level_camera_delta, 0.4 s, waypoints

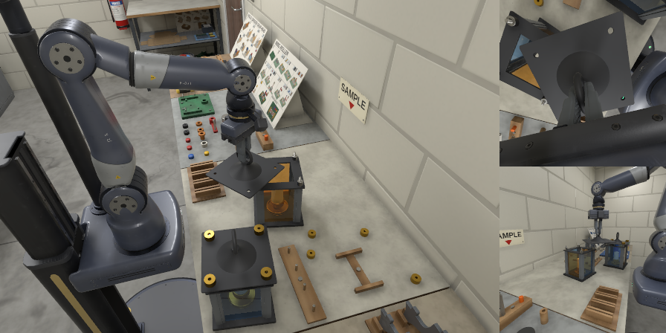R -42 525 697, -1 100 -1, -62 -1 -78, 9. Base. Camera 1652, -3 63 78, 100 5 0

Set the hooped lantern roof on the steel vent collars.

R587498551501427500491 B500500500
